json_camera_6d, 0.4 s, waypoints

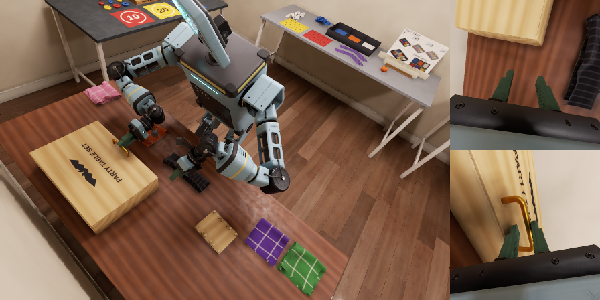R -456 -22 1067, -66 69 -31, -1 -42 -91, 22. L -191 104 960, -62 59 51, 49 -20 85, 40. Base. Camera 1005, 19 -62 -76
{"right": {"position": [-0.456, -0.022, 1.067], "rotation": [0.755, 0.590, -0.284, -0.014, -0.419, -0.908], "gripper": 0.022}, "left": {"position": [-0.191, 0.104, 0.960], "rotation": [-0.606, -0.778, 0.164, 0.493, -0.205, 0.846], "gripper": 0.040}, "base": [0.000, 0.000, 0.000]}

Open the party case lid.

{"right": {"position": [-0.462, -0.016, 1.064], "rotation": [0.755, 0.590, -0.284, -0.014, -0.419, -0.908], "gripper": 0.022}, "left": {"position": [-0.191, 0.104, 0.960], "rotation": [-0.606, -0.778, 0.164, 0.492, -0.205, 0.846], "gripper": 0.040}, "base": [0.000, 0.000, 0.000]}
